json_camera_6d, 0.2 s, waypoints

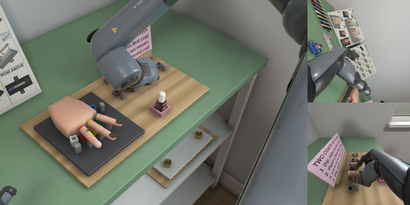R -58 -71 975, -37 22 90, 86 -29 43, 12, tips 17 26 123, 25 66 125, 6 44 75, -13 40 67. L -248 126 469, 2 -79 61, 98 -11 -17, 96, tips 17 13 122, 29 -106 123, 6 -107 125, -18 -107 121. Base. Camera 702, 8 -72 -69
{"right": {"position": [-0.058, -0.071, 0.975], "rotation": [-0.352, -0.932, 0.084, 0.859, -0.286, 0.425], "gripper": 0.012, "thumb": [0.017, 0.026, 0.123], "index": [0.025, 0.066, 0.125], "middle": [0.006, 0.044, 0.075], "ring": [-0.013, 0.040, 0.067]}, "left": {"position": [-0.248, 0.126, 0.469], "rotation": [-0.203, -0.604, -0.771, 0.979, -0.107, -0.173], "gripper": 0.096, "thumb": [0.017, 0.013, 0.122], "index": [0.029, -0.106, 0.123], "middle": [0.006, -0.107, 0.125], "ring": [-0.018, -0.107, 0.121]}, "base": [0.000, 0.000, 0.000]}

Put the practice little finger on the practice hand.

{"right": {"position": [-0.057, -0.074, 0.985], "rotation": [-0.352, -0.932, 0.084, 0.859, -0.286, 0.425], "gripper": 0.012, "thumb": [0.017, 0.026, 0.123], "index": [0.026, 0.066, 0.125], "middle": [0.006, 0.044, 0.075], "ring": [-0.013, 0.040, 0.066]}, "left": {"position": [-0.247, 0.126, 0.469], "rotation": [-0.202, -0.604, -0.771, 0.979, -0.107, -0.173], "gripper": 0.096, "thumb": [0.017, 0.013, 0.122], "index": [0.029, -0.106, 0.124], "middle": [0.006, -0.107, 0.125], "ring": [-0.018, -0.107, 0.121]}, "base": [0.000, 0.000, 0.000]}
